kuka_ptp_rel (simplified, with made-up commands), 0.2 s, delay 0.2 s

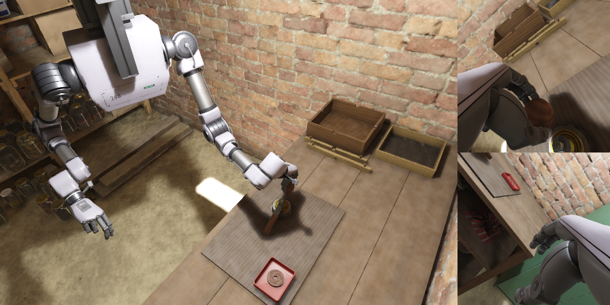R joints -46 21 132 20 -30 -24, 289 -292 138, 35 -8 -93, 82 51 26, 66, tips 15 6 125, 24 87 125, 5 87 126, -11 40 66, -27 38 59. L joints 22 4 70 -31 -105 107, 474 412 124, 0 0 -100, 40 -91 0, 42, tips 15 -19 124, 23 -76 125, 5 -76 125, -12 -42 56, -28 -40 51. Torso joints 785. Base. Camera 1032 -110 982, -67 33 -66, 49 87 -8

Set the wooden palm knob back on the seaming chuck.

R: PTP_REL {A1 -0.03, A2 0.07, A3 -0.01, A4 -0.04, A5 0.04, A6 0.08}
R: GRIP(66.3)
L: PTP_REL {A1 1.59, A2 -1.09, A3 -2.88, A4 0.18, A5 -0.67, A6 3.91}
L: GRIP(27.7)
